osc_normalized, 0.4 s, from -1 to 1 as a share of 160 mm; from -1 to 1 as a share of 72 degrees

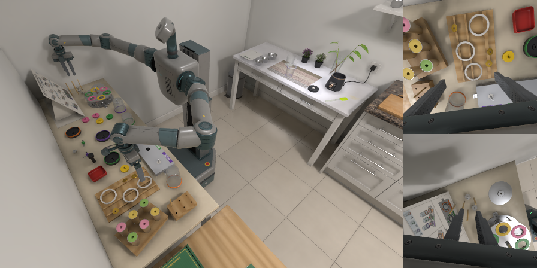R 547 -738 174, 0 0 -100, -88 48 0, 30. L 581 403 178, 0 0 -100, 0 -100 0, 128. Base. Camera 705 1057 1048, -44 -53 -72, -77 64 0

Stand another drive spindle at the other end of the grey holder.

[0.005, -0.080, -0.046, -0.003, -0.004, -0.507, 0.53, 0.000, 0.000, 0.000, 0.000, 0.000, 0.000, -1.00, 0.000, 0.000, 0.000]
